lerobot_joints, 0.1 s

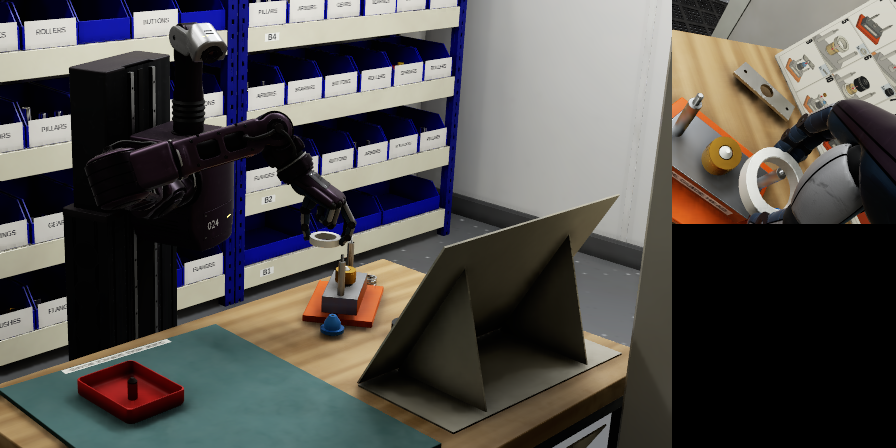R joints 137 66 -111 118 94 -72 38, 450 -220 142, -1 -1 -100, 97 24 -1, 47, tips 12 10 104, 20 69 106, 5 70 105, -9 35 47, -18 35 43. Torso joints 505. Base. Camera 1176 -1876 759, -37 87 -31, 91 40 4
{"j1.pos": 136.7, "j2.pos": 66.1, "j3.pos": -111.0, "j4.pos": 117.8, "j5.pos": 94.1, "j6.pos": -72.0, "j7.pos": 38.0, "grip.pos": 59, "thumb_x.pos": 12.3, "thumb_y.pos": 9.7, "thumb_z.pos": 104.3, "index_x.pos": 19.8, "index_y.pos": 69.4, "index_z.pos": 105.7, "middle_x.pos": 5.2, "middle_y.pos": 69.9, "middle_z.pos": 105.5, "ring_x.pos": -8.6, "ring_y.pos": 35.2, "ring_z.pos": 47.1, "little_x.pos": -18.2, "little_y.pos": 34.7, "little_z.pos": 42.9, "t1.pos": 504.6, "forward.pos": 0.0, "left.pos": 0.0, "turn_left.pos": 0.0}

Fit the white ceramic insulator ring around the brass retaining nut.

{"j1.pos": 133.1, "j2.pos": 59.9, "j3.pos": -110.7, "j4.pos": 116.8, "j5.pos": 91.3, "j6.pos": -68.5, "j7.pos": 43.7, "grip.pos": 41, "thumb_x.pos": 12.8, "thumb_y.pos": 22.6, "thumb_z.pos": 102.8, "index_x.pos": 19.1, "index_y.pos": 63.1, "index_z.pos": 105.5, "middle_x.pos": 5.2, "middle_y.pos": 63.9, "middle_z.pos": 104.5, "ring_x.pos": -8.9, "ring_y.pos": 35.0, "ring_z.pos": 46.9, "little_x.pos": -17.9, "little_y.pos": 34.7, "little_z.pos": 42.8, "t1.pos": 504.5, "forward.pos": 0.0, "left.pos": 0.0, "turn_left.pos": 0.0}
